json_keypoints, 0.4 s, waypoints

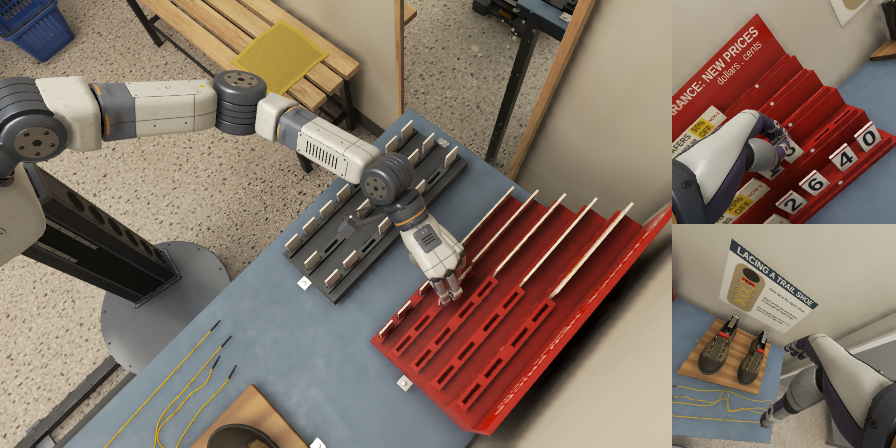R 498 6 506, 0 0 -100, 100 0 0, 96, tips 15 -12 123, 21 106 124, 4 106 125, -13 107 122, -28 104 102. L 570 620 106, 38 0 -93, -93 2 -38, 0, tips 19 -59 116, 22 -73 129, 4 -67 129, -9 -33 67, -20 -33 62. Base. Camera 713 439 990, -37 10 -92, 55 82 -13
{"right": {"points": [497.7, 6.2, 626.3, 439.6, 6.2, 506.4, 555.6, 6.3, 506.3], "thumb": [14.9, -12.0, 123.1], "index": [21.1, 105.6, 124.2], "middle": [3.9, 106.3, 125.3], "ring": [-12.6, 106.7, 121.6], "little": [-28.1, 104.4, 102.2]}, "left": {"points": [525.2, 619.5, 217.0, 561.2, 620.2, 102.1, 579.8, 619.7, 109.7], "thumb": [19.4, -59.1, 116.3], "index": [22.4, -73.3, 128.5], "middle": [4.3, -67.1, 129.4], "ring": [-9.3, -32.6, 66.9], "little": [-19.8, -33.5, 62.4]}, "base": [0.0, 0.0, 0.000]}

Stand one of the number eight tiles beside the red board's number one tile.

{"right": {"points": [497.0, 5.9, 625.3, 438.9, 6.0, 505.4, 554.9, 6.0, 505.2]}, "left": {"points": [523.6, 619.2, 208.2, 561.1, 619.9, 93.7, 579.5, 619.5, 101.5], "thumb": [19.3, -63.8, 113.0], "index": [21.9, -69.6, 128.5], "middle": [4.5, -63.8, 128.5], "ring": [-9.6, -32.6, 67.1], "little": [-18.5, -34.1, 62.7]}, "base": [0.0, 0.2, 0.000]}
